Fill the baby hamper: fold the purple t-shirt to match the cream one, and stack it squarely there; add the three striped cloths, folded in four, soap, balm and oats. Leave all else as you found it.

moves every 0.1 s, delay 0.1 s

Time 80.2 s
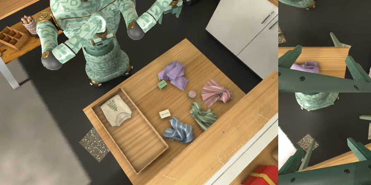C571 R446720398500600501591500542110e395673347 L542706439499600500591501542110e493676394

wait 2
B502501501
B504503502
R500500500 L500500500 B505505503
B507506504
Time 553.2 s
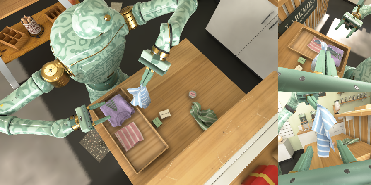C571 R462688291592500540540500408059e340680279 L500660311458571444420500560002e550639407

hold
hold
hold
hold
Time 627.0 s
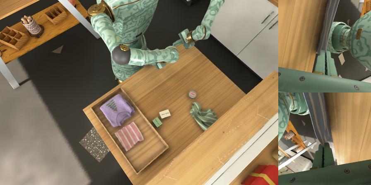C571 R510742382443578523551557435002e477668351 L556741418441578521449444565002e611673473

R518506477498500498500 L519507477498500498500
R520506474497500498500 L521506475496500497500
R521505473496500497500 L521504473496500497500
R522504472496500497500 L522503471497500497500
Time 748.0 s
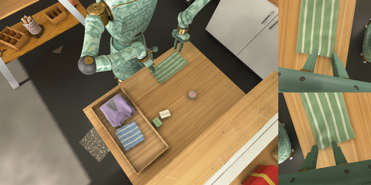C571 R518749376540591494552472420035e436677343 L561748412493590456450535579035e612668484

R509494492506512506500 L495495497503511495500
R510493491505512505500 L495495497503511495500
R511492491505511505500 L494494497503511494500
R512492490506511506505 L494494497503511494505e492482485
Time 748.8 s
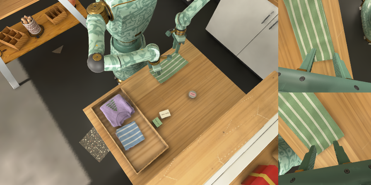C571 R528743368523597500523495403043e448673344 L557744409495594467485532593043e606657472

R512493494505511506500 L493495496502511494500
R512494495505512505500 L493496496503511495500
R510496497506512505500 L493497495503511495500
R509498498506512506504 L493498495503511495504
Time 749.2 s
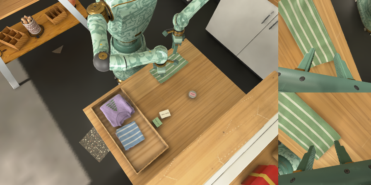C571 R534741366514599506504506400048e456673345 L553742407498596472505528596048e601651464

R509499500503512506500 L493499495503511495500
R509500501501513505503 L493499494503512495503
R509501502501514505500 L492500494503512495500
R510501503501514505500 L492501493503511495500
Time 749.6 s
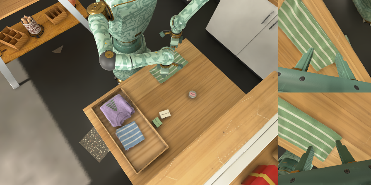C571 R537741366508599508486509401055e462673347 L551742405501597476522524595055e597649459

R512502505500513505500 L492502493503512496500
R513502506500513505504 L493502492503512496504
R513503506501514506500 L492502492503512495500
R513504506501514506500 L492502492503512495500
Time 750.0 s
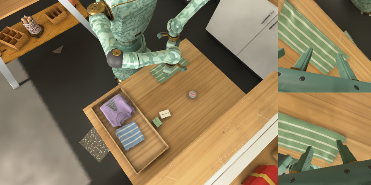C571 R542742368501600508466508406059e470673350 L548743401503598480539517590059e592648452

R513505507501513505500 L493503491502511496500
R513505509501513505505 L493504492503511496505
R513505509500514505500 L493505492503512495500
R512506509500514505500 L493505492503512495500
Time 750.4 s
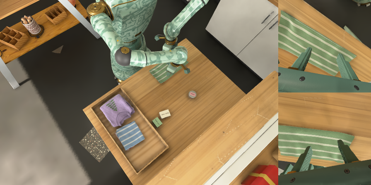C571 R549744371494599511444506417064e481675355 L544745397507598484558509581064e585648444

R512508509501513505500 L494506492503512495500
R511510509501513505500 L495508493502512496500
R509518510499514504500 L496516494502512497500
R507525511498513502503 L496522495502512497503
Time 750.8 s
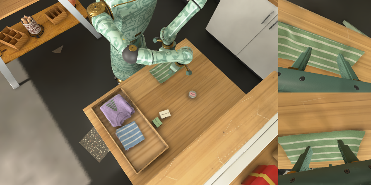C571 R553748375489599513430502428064e487678359 L542748394510598486570503571064e580649440

R505518507499507501500 L497516497501508498500
hold
hold
R499499501
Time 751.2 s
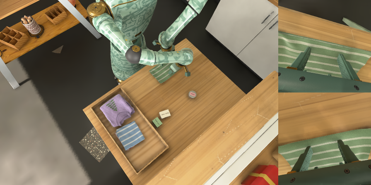C571 R555754377489598513424500435064e491683362 L541754393511598487576500565067e578653436

hold
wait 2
R500500500 L500500500
R500502500500501500500 L500502500
R499504501 L499504500
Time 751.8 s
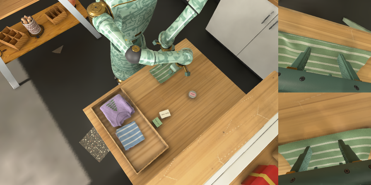C571 R555754377489599513424500435067e490683362 L541754393511598487576500565067e578653436

R499505501 L499504501
R499505500 L499505501
R500505500 L499505501
R500504501500500500497 L500505500
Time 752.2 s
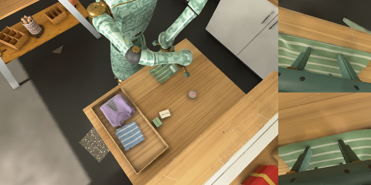C571 R554757377489598513424500435067e490684362 L541756393511598487576500565067e578654436

R500504501 L500504500
R500499500 L500499501500500500497
hold
L500500500
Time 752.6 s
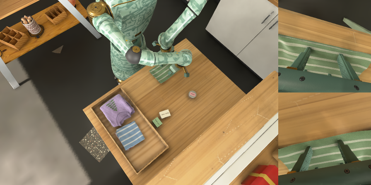C571 R554758377489598513424500435064e491685362 L541757393511598486576500565064e578655435

hold
R499499501500500500503
L500500500
L500500500500500500503
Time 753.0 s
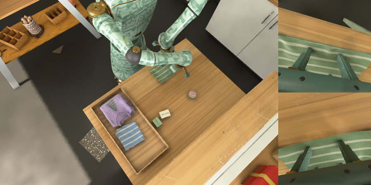C571 R554758377489598513424500435067e491685362 L541757393511598487576500565064e578655435

R500500500500500500497
R500501500 L500501500500500500497
R499503501
R499504501 L500502500
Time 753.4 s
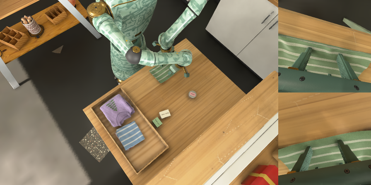C571 R554758377489598513424500435064e491685362 L541757393511599487576500565064e578655435

R499505501
R499505501500500500500 L500503500
R499504501500500500493 L500503500501500499494
hold
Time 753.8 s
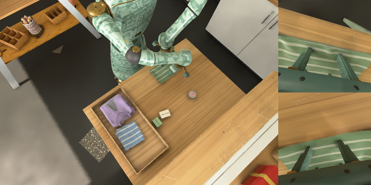C571 R554758377489599513424500435064e491685362 L541757393511598487576500565058e578655435

L501503500500500500497
hold
R499504501501500500491 L501503501500500500493
hold
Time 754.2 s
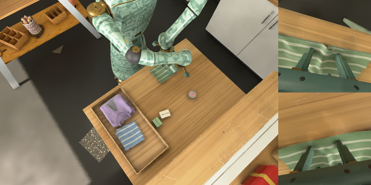C571 R554758377489599513424500435049e491685362 L541757393511598487576500565049e578655435

R499504500500500500492 L501503500501500499491
hold
R500503500501500500497
L500503500500500500500
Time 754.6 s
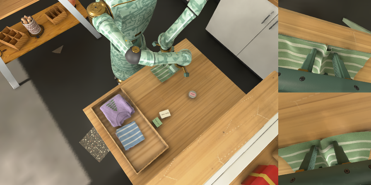C571 R554758377489599512424500435038e490685362 L541757393511599487576500565040e577655435

R500504501500500500493 L500503501500500500491
R500504501500500500500
R500504501500500500490 L501503501500500499492
hold
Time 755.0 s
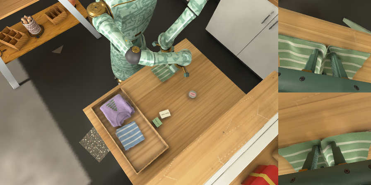C571 R554758377489599512424500435023e490685362 L541757393511598487576500565024e578655435

R499503501 L501503500500500500497
hold
R500504501501500501491 L500503500500500500493
hold
